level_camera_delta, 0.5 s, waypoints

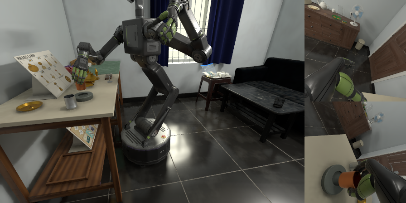R -446 247 840, -38 91 -18, 44 0 -90, 48, tips 15 16 124, 21 80 126, 5 79 126, -13 73 122, -28 75 109. L 12 -20 676, -79 57 -21, -45 -31 84, 96, tips 15 12 123, 21 -106 124, 4 -106 125, -13 -107 122, -28 -104 102. Base. Camera 1142, 0 42 91, 100 1 0

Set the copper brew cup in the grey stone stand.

R502518496499500500486t501520496i499488499m500491498r500500500l500500500 L500499500500500500500 B500500499
